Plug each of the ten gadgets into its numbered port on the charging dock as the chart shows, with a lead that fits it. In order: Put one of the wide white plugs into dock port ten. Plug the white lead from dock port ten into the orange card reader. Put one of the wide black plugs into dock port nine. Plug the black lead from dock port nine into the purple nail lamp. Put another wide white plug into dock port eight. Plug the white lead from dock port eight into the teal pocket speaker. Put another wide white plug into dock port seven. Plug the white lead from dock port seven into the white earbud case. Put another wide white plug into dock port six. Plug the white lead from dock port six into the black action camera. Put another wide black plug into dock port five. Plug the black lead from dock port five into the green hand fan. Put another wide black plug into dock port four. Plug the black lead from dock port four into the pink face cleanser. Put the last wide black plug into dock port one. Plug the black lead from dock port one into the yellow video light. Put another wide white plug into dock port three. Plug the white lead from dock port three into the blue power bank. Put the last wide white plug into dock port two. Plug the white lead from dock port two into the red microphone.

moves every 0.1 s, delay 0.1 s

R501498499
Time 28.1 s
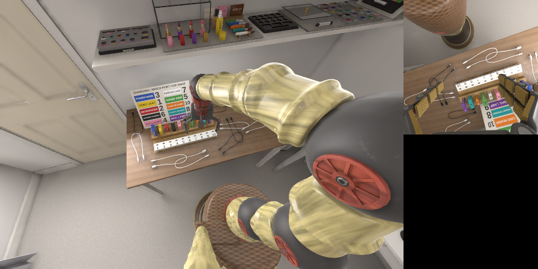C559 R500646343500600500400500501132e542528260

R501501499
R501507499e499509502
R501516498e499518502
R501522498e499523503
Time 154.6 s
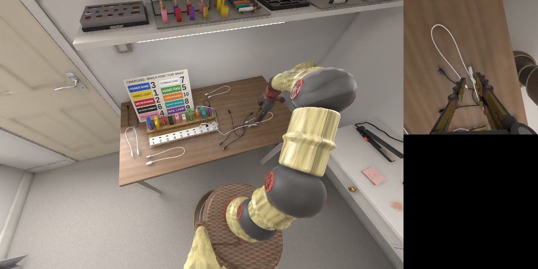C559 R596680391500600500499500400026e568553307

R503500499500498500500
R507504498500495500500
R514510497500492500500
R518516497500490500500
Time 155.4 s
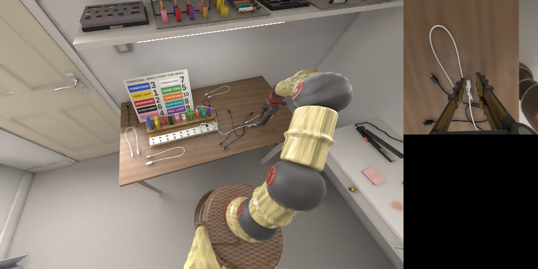C559 R605692390499600499518500402026e573559311

R501515498
R499510498
R499505499500500500500
R499503499
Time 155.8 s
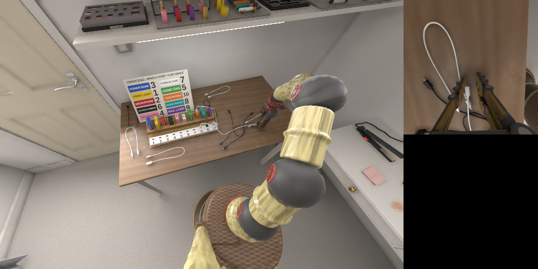C559 R606699390500600500519500402026e575563314

R498500501
R495499501
R492499501
R490499499
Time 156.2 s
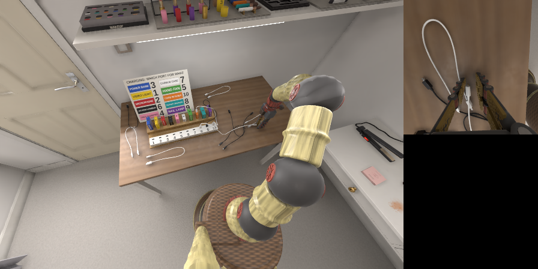C559 R605700390500600500520500402027e575563315

R490499497
R490498495
R491498493
R492498493
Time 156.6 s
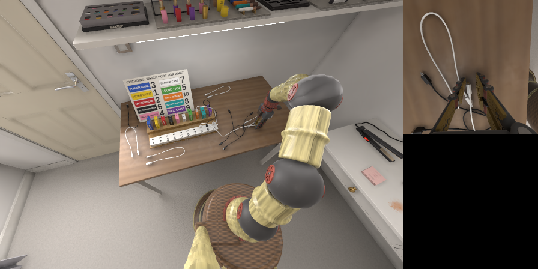C559 R601700389500600500519500402026e573563314

R492498492
R492499491
R492498492
R492498492
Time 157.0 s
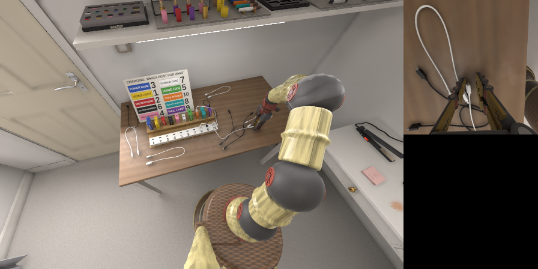C559 R598700386500600500519500402026e572561312

R493498494
R495499495
R498500497
R499502498
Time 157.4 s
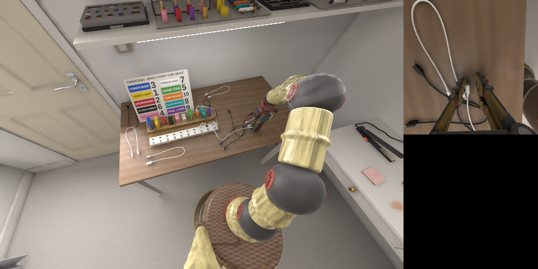C559 R596700384500600500519500402027e570560311

hold
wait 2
R500498500
R501497502
R501496503
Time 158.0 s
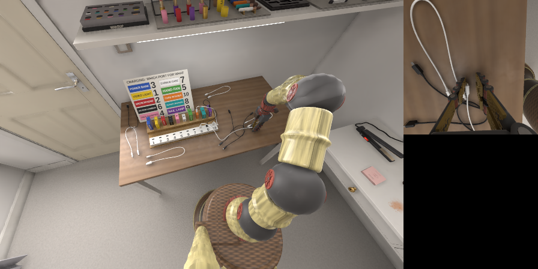C559 R596700384500600500519500402026e570560311

R500497503
R498498502
R497498500
R494498498
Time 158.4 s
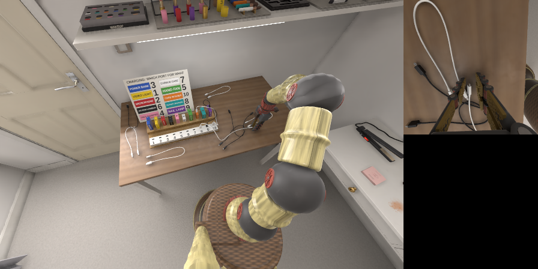C559 R596700386500600500519500402027e570560312

R492498498
R491498497
R492498497
R494499495
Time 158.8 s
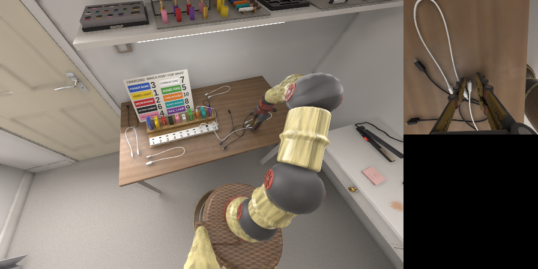C559 R593700385500600500520500402026e569559311

R497499493
R498498490
R498498488
R498498487
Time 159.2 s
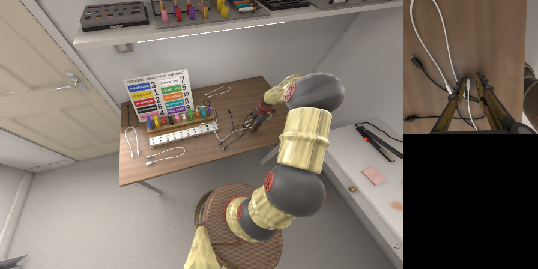C559 R591700383500600500519500402027e568558310

R498499487
R497499489
R497499492
R498498496
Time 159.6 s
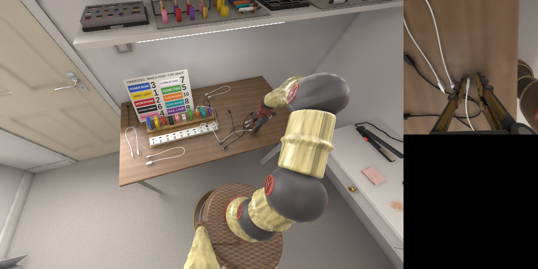C559 R590700378500600500519500402026e567556307

hold
hold
hold
hold
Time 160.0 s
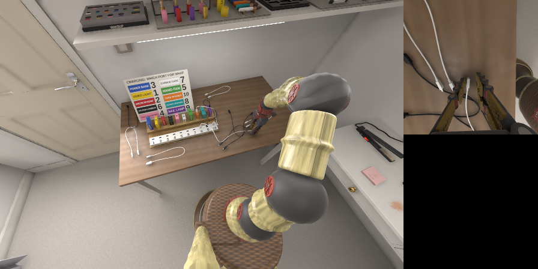C559 R590700377500600500519500402026e567556306

hold
R495499500500503500500
R490499501500507500500
R487499501500508500500
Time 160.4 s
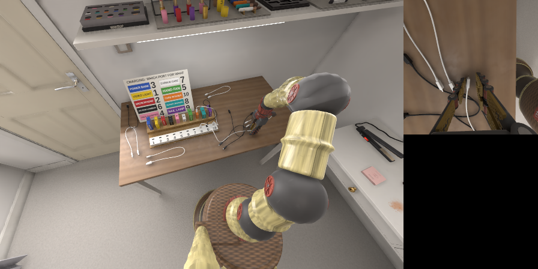C559 R589700377500600500518500402026e567556307

R488498501500508500500
R493498500
R498498499500502500500
R500499499
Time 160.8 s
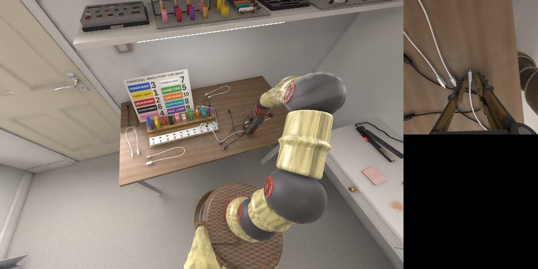C559 R585700378500600500508500400026e565556307

hold
hold
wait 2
R499499500501500500473
hold
